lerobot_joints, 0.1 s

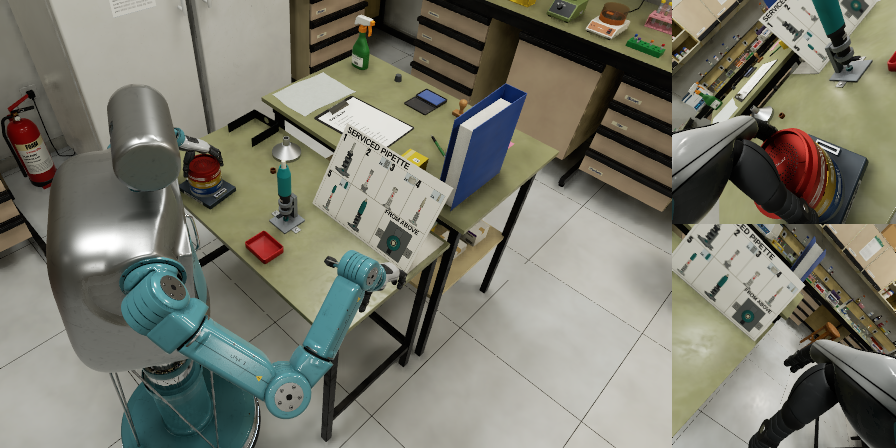R joints 50 32 -28 106 43 -89 14, 550 -198 207, 0 0 -100, 92 39 0, 96, tips 15 -12 123, 21 106 124, 4 106 125. L joints -32 18 63 128 60 -78 -18, 215 520 104, 0 -1 -100, -98 -21 0, 96, tips 15 10 123, 22 -111 120, 4 -110 125. Torso joints 313. Base. Camera 169 -858 1226, 25 65 -72, 95 -32 4
{"right_j1.pos": 50.0, "right_j2.pos": 31.9, "right_j3.pos": -28.1, "right_j4.pos": 105.6, "right_j5.pos": 43.5, "right_j6.pos": -89.0, "right_j7.pos": 13.9, "right_grip.pos": 100, "right_thumb_x.pos": 15.0, "right_thumb_y.pos": -12.0, "right_thumb_z.pos": 123.1, "right_index_x.pos": 21.2, "right_index_y.pos": 105.6, "right_index_z.pos": 124.3, "right_middle_x.pos": 4.1, "right_middle_y.pos": 106.3, "right_middle_z.pos": 125.3, "left_j1.pos": -32.3, "left_j2.pos": 17.8, "left_j3.pos": 63.5, "left_j4.pos": 127.6, "left_j5.pos": 59.7, "left_j6.pos": -78.2, "left_j7.pos": -18.4, "left_grip.pos": 100, "left_thumb_x.pos": 15.2, "left_thumb_y.pos": 10.1, "left_thumb_z.pos": 122.9, "left_index_x.pos": 21.7, "left_index_y.pos": -110.9, "left_index_z.pos": 120.0, "left_middle_x.pos": 4.0, "left_middle_y.pos": -109.8, "left_middle_z.pos": 124.7, "t1.pos": 312.6, "forward.pos": 0.0, "left.pos": 0.0, "turn_left.pos": 0.0}

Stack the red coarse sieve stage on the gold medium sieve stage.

{"right_j1.pos": 50.0, "right_j2.pos": 31.9, "right_j3.pos": -28.1, "right_j4.pos": 105.6, "right_j5.pos": 43.5, "right_j6.pos": -89.0, "right_j7.pos": 13.9, "right_grip.pos": 100, "right_thumb_x.pos": 15.0, "right_thumb_y.pos": -12.0, "right_thumb_z.pos": 123.1, "right_index_x.pos": 21.2, "right_index_y.pos": 105.6, "right_index_z.pos": 124.3, "right_middle_x.pos": 4.0, "right_middle_y.pos": 106.3, "right_middle_z.pos": 125.3, "left_j1.pos": -32.3, "left_j2.pos": 17.8, "left_j3.pos": 63.3, "left_j4.pos": 127.4, "left_j5.pos": 59.6, "left_j6.pos": -78.0, "left_j7.pos": -18.6, "left_grip.pos": 95, "left_thumb_x.pos": 14.2, "left_thumb_y.pos": 3.2, "left_thumb_z.pos": 123.9, "left_index_x.pos": 20.7, "left_index_y.pos": -105.8, "left_index_z.pos": 122.0, "left_middle_x.pos": 4.1, "left_middle_y.pos": -99.8, "left_middle_z.pos": 126.3, "t1.pos": 312.6, "forward.pos": 0.0, "left.pos": 0.0, "turn_left.pos": 0.0}
